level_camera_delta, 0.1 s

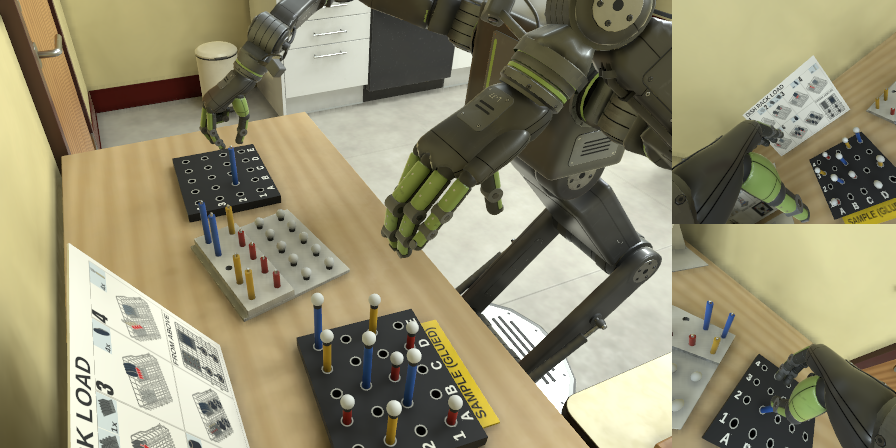R -216 527 959, 1 100 0, -92 1 -38, 22, tips 15 28 125, 24 65 126, 7 66 125, -10 41 64, -22 40 58. L 110 318 420, 0 100 0, 93 0 38, 96, tips 15 12 123, 21 -106 124, 4 -106 125, -13 -107 122, -28 -104 102. Base. Camera 678, 0 61 79, 100 0 0

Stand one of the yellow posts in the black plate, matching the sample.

R508497449500500500501t500499500i500501500m500500500r500500501l500499501 L500500499500500500500 B500500500
